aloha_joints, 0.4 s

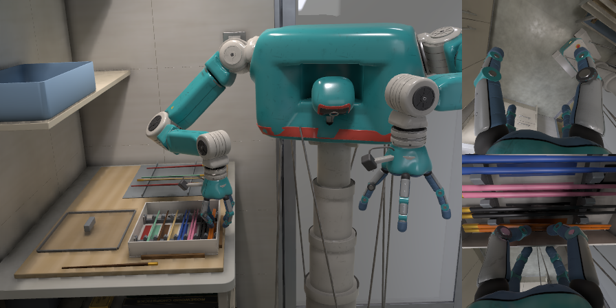R joints 13 47 -40 127 -136 98 83, 280 -263 829, -1 0 -100, -90 44 1, 37, tips 0 -25 123, 26 0 123, 0 25 123, -25 0 123. L joints 74 47 -66 89 -95 90 -34, 503 205 1010, 0 0 -100, 0 -100 0, 126, tips 0 73 123, 73 0 123, 0 -73 123, -73 0 123. Torso joints 520. Base. Camera 1394 208 1387, -89 -34 -29, -35 94 -4
[1.290, 0.826, -1.158, 1.558, -1.657, 1.578, -0.599, 1.00, 0.000, 0.073, 0.123, 0.073, 0.000, 0.123, 0.000, -0.073, 0.123, -0.073, 0.000, 0.123, 0.221, 0.821, -0.705, 2.210, -2.370, 1.719, 1.455, 0.30, 0.000, -0.025, 0.123, 0.026, 0.000, 0.123, 0.000, 0.025, 0.123, -0.025, 0.000, 0.123, 0.520, 0.000, 0.000, 0.000]

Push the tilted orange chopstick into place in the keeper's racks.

[1.290, 0.826, -1.158, 1.558, -1.657, 1.578, -0.599, 1.00, 0.000, 0.073, 0.123, 0.073, 0.000, 0.123, 0.000, -0.073, 0.123, -0.073, 0.000, 0.123, 0.221, 0.824, -0.700, 2.214, -2.364, 1.721, 1.454, 0.30, 0.000, -0.027, 0.123, 0.025, 0.000, 0.123, 0.000, 0.026, 0.123, -0.025, 0.000, 0.123, 0.520, 0.000, 0.000, 0.000]
